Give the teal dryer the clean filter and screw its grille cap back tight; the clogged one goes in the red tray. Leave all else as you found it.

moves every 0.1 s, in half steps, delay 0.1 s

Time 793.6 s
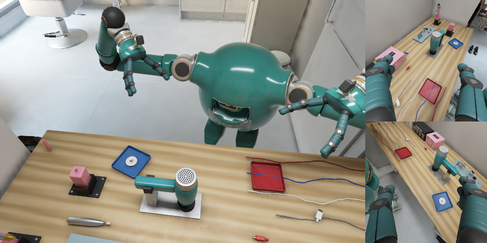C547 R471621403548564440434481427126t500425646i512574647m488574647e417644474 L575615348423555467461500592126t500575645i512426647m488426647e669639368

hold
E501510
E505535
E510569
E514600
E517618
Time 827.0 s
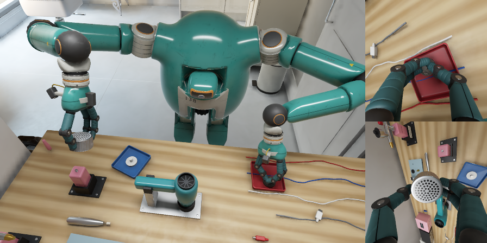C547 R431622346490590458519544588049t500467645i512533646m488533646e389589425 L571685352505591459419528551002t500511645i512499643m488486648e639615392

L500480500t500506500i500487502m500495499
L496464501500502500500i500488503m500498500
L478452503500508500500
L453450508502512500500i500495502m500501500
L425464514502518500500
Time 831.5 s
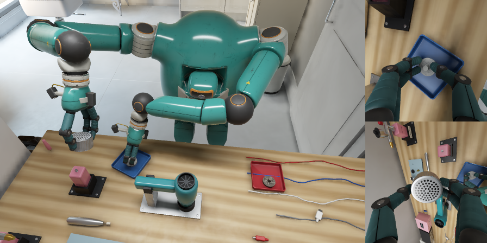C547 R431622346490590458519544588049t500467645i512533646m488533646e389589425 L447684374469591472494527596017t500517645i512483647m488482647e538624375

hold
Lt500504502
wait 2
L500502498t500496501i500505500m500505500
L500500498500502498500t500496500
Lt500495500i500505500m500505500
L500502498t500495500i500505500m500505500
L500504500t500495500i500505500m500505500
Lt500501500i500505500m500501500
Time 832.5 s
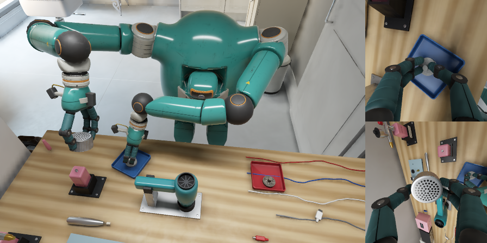C547 R431622346490590458519544588049t500467645i512533646m488533646e389589425 L447685374469591473495527596006t500511646i512489647m488487647e538623375

L500504500500498500500t500501500i500505500
Lt500495498i500503499m500506498
Lt500484493i500510495m500514494
L502500500t500476487i500516491m500521490
L504484497t500475485i500516490m500524488
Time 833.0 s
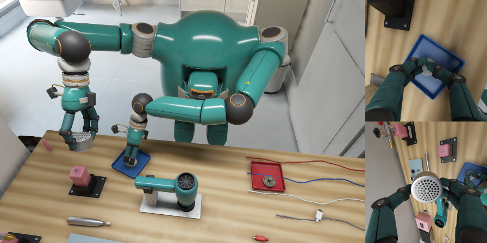C547 R431622346490590458519544588049t500467645i512533646m488533646e389589425 L447685374469591472494527596000t500509645i512496645m488487647e538624375

L507466493t500477486i500512493m500525488
L518444485500498500500t500483491i500507496m500522490
L529430478500494500500t500489495i500502499m500517493
L544424466500490498500t500492497i500500501m500515494
L555426456499484496500e541462478
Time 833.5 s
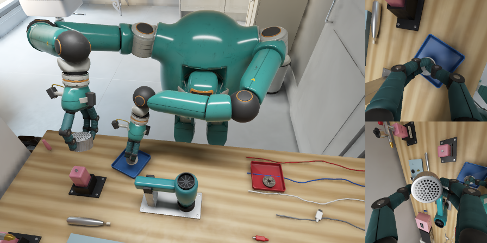C547 R431622346490590458519544588049t500467645i512533646m488533646e389589425 L451674371470591471493528596000t500507644i512500643m488487647e542617372

L560428452499482496500
L560430452499482496500t500489495i500503499
L560426452497482496500t500490495i500502498
L560430454497482496500
L564436451497482496500i500501499
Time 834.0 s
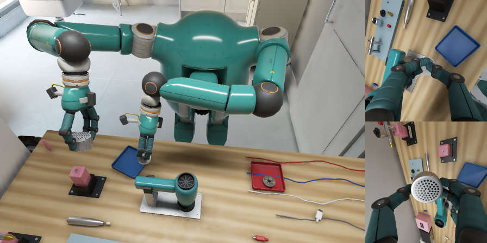C547 R431622346490590458519544588049t500467645i512533646m488533646e389589425 L467655358477591466479529593000t500507645i512500644m488487647e554606367

L567444447498482498500t500491496
L573456442498480498500
L577468439496480497500
L573484442496482497500
L567496447496484499500
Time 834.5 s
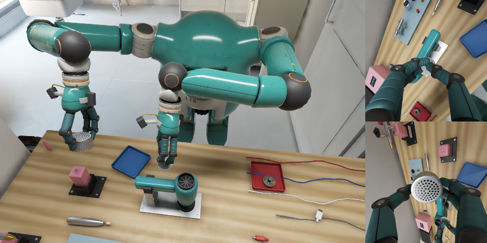C547 R431622346490590458519544588049t500467645i512533646m488533646e389589425 L488640342487591460462533587000t500507645i512499643m488487647e571598365

L553504457498488498500
L538504471498492498500
L520504485
L505502495
hold
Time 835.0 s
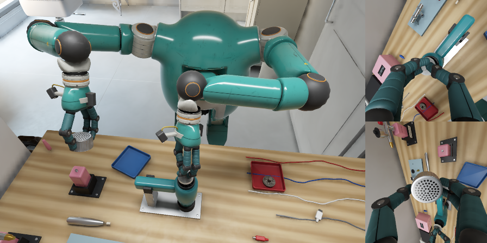C547 R431622346490590458519544588049t500467645i512533646m488533646e389589425 L498641333491590457456535583000t500507645i512499643m488487647e578598365

hold
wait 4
L500504500502498502500
L500508502
L502508502502500502500
L502508502502502502500
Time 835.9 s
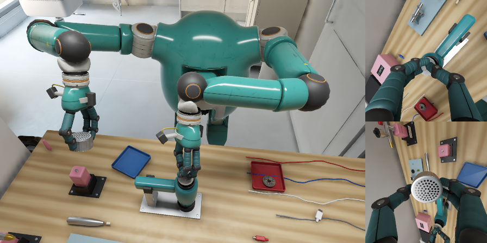C547 R431622346490590458519544588049t500467645i512533646m488533646e389589425 L498642333490590458455534583000t500507645i512499643m488487647e578599365

L502508500504500503500
L500508500
L500510500
L500512500
L500512500
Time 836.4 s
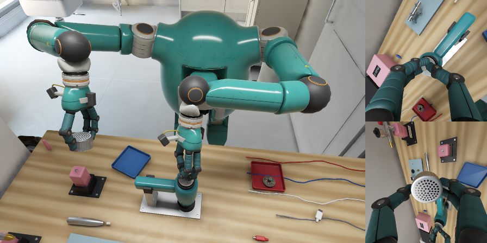C547 R431622346490590458519544588049t500467645i512533646m488533646e389589425 L498644334489591460455531584000t500507645i512499643m488487647e579601364

L500512500
L500512500
L500514500
L500514500t500489495i500504498m500518492
L500516500t500486493i500506497m500520491
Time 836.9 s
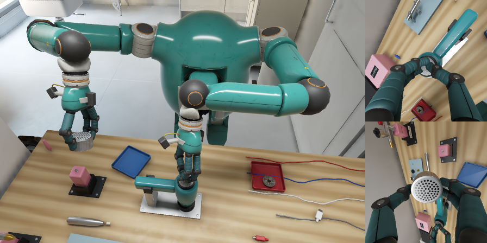C547 R431622346490590458519544588049t500467645i512533646m488533646e389589425 L498647334489591460455531584000t500507645i512499643m488487647e579602364

L500516500t500484492i500508496m500522490
L500518500t500482490i500509495m500524488
Lt500481489i500510494m500527486
Lt500481489i500511494m500528486
R500500498 L500500498
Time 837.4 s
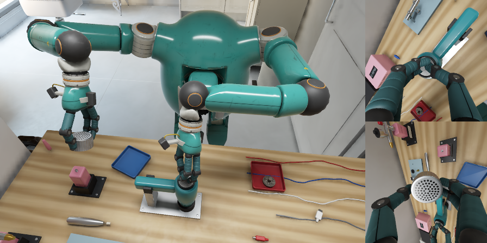C547 R431622347490590458519544588049t500467645i512533646m488533646e389589425 L498648334489591459455532583000t500505643i512500643m488486647e579603364

hold
hold
hold
hold
hold
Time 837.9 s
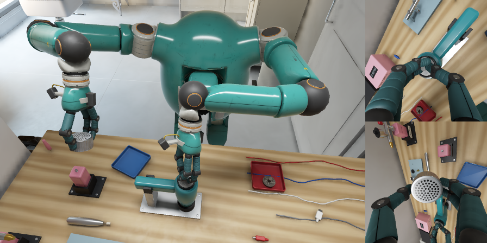C547 R431622346490590458519544588049t500467645i512533646m488533646e389589425 L498648334489591460455531584000t500506644i512501642m488487647e579603364

L502502500t500490495i500505497m500515494
R502502500 L502500500500502500500t500499500i500501500m500501500
R512504496504496501500 Lt500501500i500498500m500499500
R525506493506490503500 L500500500t500502500i500497500m500497500
R541508488511482507500 L500500500t500504500i500496500m500497500
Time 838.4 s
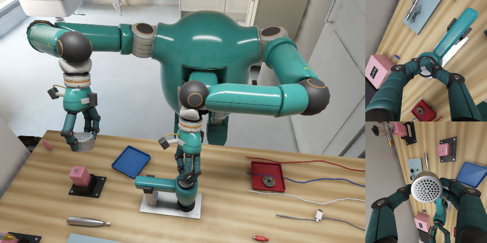C547 R432623346490591459517542589049t500467645i512533646m488533646e389589424 L498647334489591460456531584000t500507644i512500643m488484648e579602364

R553510487515476508500 L500496500500502498500t500510500i500489501m500493499
R564512483517472508500 L500480500t500520501i500480503m500485499
R568514483517470508500 L504464501500500500500t500527501i500473503m500479499
R570514482517470506500 L525454509498494502500t500528501i500469503m500475500
R570514482517468506500 L551456517498490502500t500521500i500473501
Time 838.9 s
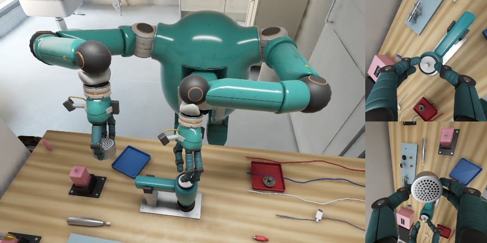C547 R448626342492595470492529595049t500467645i512533646m488533646e397591409 L499642334489591460456532584040t500530645i512477646m488468647e579600365

R570516482519468506500 L576466526498486502500m500491500
R570516482519468504500e556500448 L593480530499482504500
R570514482516468502500 L599486533499480504500i500496500
R571514484516468502500 L599486533499480504500
R568516483516468502500 L600488535498480502500
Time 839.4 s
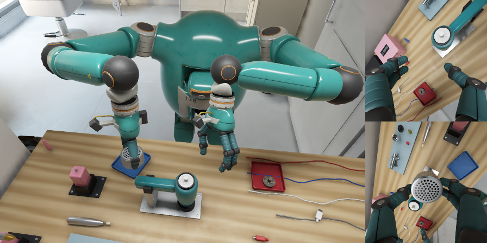C547 R467630338495599485463513592049t500467645i512533646m488533646e412591394 L522635341492589456443532575074t500546645i512455646m488455647e597596368

R570514482516468500500 L599488533498480502500
R576518482516468500500 L599486533499480504500
R582522483514470498500 L599486533499480504500
R585524485510476499500 L593488532499482504500
R581526487506484499500e573506474 L583490529498484502500
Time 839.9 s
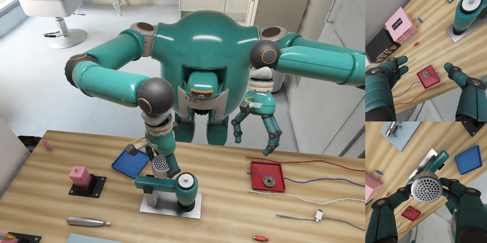C547 R487635334498600499438500578049t500467645i512533646m488533646e431594382 L549631350497588453429531563074t500546645i512455647m488455647e621594379

R565524491e556504482 L563490522498488502500
R546518496500498498500e537504489 L544492514498492502500
R522508497500500498500 L521496507
L506500503
L500502500
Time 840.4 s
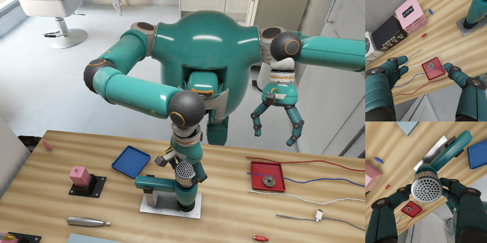C547 R500639332499600501434499575049t500467645i512533646m488533646e444596378 L561629355499587451423530556074t500546645i512455647m488455647e635592391

R500502500
hold
hold
hold
R501508506492500501500
R504518512482500504500
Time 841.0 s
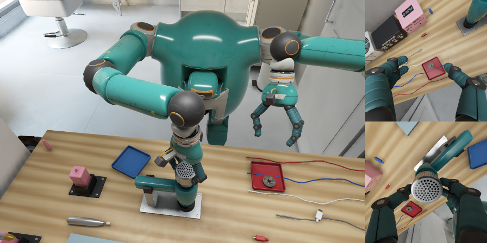C547 R500639332499600500434499575049t500467645i512533646m488533646e444596378 L561629355499587452423531556074t500546645i512455647m488455647e635592391

R501522510480502505500
R501522506484502502500
R501518504490500501500
R500512500
R500508498
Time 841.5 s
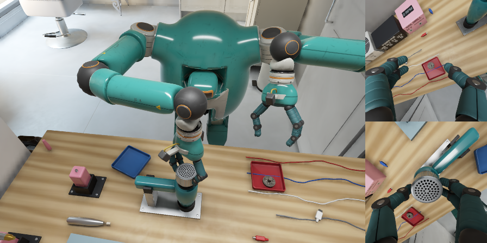C547 R501645334496599486434508575049t500467645i512533646m488533646e439598379 L561629355499587452423531557074t500546645i512455647m488455647e635592391

R499504496
R499502494
R499502494502500500500
R499504494506500499500
R499504496510500499500
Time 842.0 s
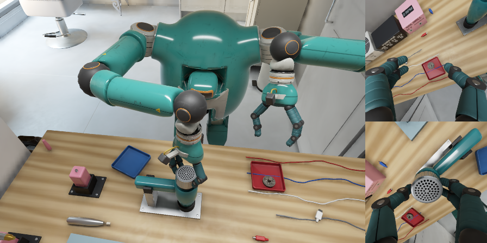C547 R500646333496599487434507575049t500467645i512533646m488533646e439598379 L561629355499587451423531556074t500546645i512455647m488455647e635592391

R499504496514500498500
R500506498516500496500
R500506500514500496500
R498504500510500499500
hold
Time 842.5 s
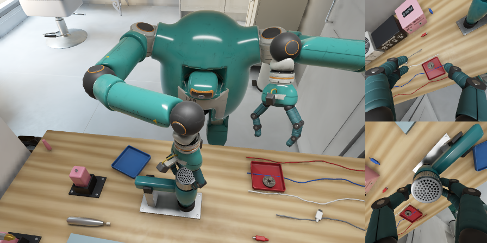C547 R500647332499600500434499575049t500467645i512533646m488533646e442600378 L561629355499587452423531556074t500546645i512455647m488455647e635592391

R500502500502500500500
hold
hold
R500502500500518500500
R500502500500538500500
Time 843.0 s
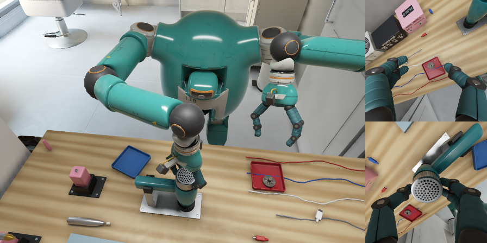C547 R500647332499600501435498576049t500467645i512533646m488533646e443600377 L561629355499587452423531556074t500546645i512455647m488455647e635592391

R500502500498558500500
R500502500498574502500e498492500
R500502500500592502500
R500502500500606500500
R500502502498612500500
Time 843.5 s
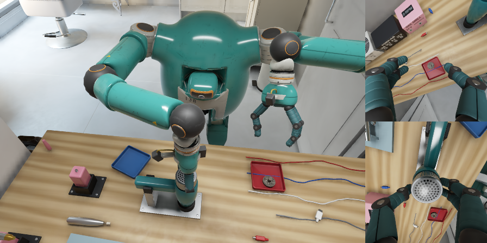C547 R500647332498600501506499600049t500467645i512533646m488533646e443599377 L561629355499587452423530557074t500546645i512455647m488455647e635592391

R500502502498612500500e498492502
R500502500498612500500
R500502500498612500500
R502502500498612500500
R502502500498612500500e502490502
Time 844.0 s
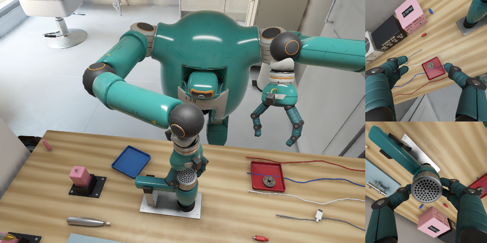C547 R500647332499600501589501546049t500467645i512533646m488533646e443599378 L561629355499587452423531556074t500546645i512455647m488455647e635592391

R502502500500612502500
R500502500500612502500
R500502500498612502500
R500502500498612502500e498490500
R500502500498612500500
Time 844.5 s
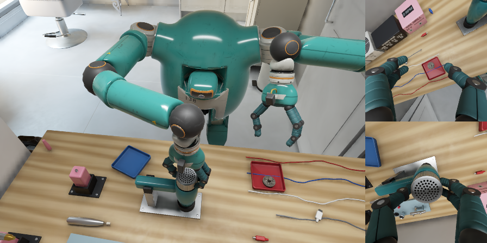C547 R500647332499600501590502457049t500467645i512533646m488533646e443597378 L561629355499587452423531557074t500546645i512455647m488455647e635592391

R500502500498612500500
R500502500500612502500e504490501
R500502500500612502500
R502502500500612502500
R502502500500612500500
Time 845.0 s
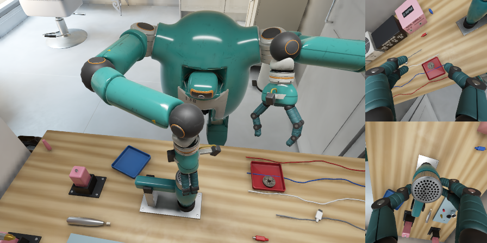C547 R500648332499600501510501400049t500467645i512533646m488533646e443594378 L561629355499587451423531556074t500546645i512455647m488455647e635592391

R500502500498612500500e502488502
R500502500498612502500
R500502500500612500500
R500502500500612500500
R500502500498614500500e501484504
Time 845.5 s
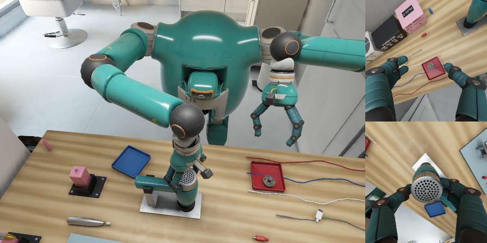C547 R500648333499600501420500440049t500467645i512533646m488533646e443593379 L561629355499587451423531556074t500546645i512455647m488455647e635592391

R500502500498610500500
R500500500500596500500
R500500498500578500500
R500500498500556500500
R500500500500538500500
